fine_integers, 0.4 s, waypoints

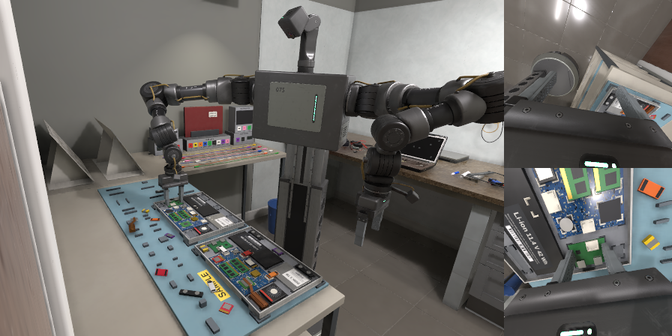R 336 -418 37, 0 0 -100, 90 -43 0, 50. L 395 340 158, 1 -1 -100, 97 -26 1, 110. Base. Camera 1182 364 570, -85 -42 -32, -46 89 5
33556,-41783,3652,26509,16825,46,4967,39482,34040,15766,24861,19083,17,11000,0,0,0

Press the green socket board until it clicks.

33521,-41847,4001,26537,16845,89,4963,39720,33801,15853,24893,19104,14,11000,0,0,-1
